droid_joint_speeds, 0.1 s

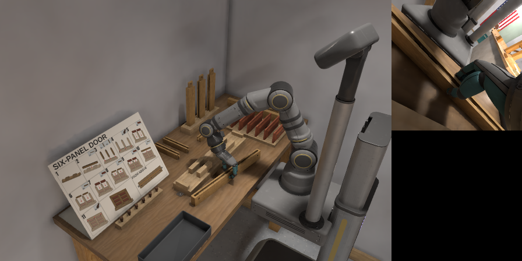R joints -19 20 4 111 16 83 -158, 304 144 33, 0 0 -100, -99 10 0, 16, tips 13 24 105, 17 53 105, 3 52 105. Torso joints 491. Base. Camera -214 1089 979, 49 -67 -56, -81 -59 0

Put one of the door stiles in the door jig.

[0.02, -0.22, 0.02, -0.09, 0.01, 0.29, 0.08, 0.99, -0.010, -0.049, 0.019, 0.007, 0.047, 0.011, 0.003, 0.038, 0.013, 0.000, 0.000, 0.000, 0.00]
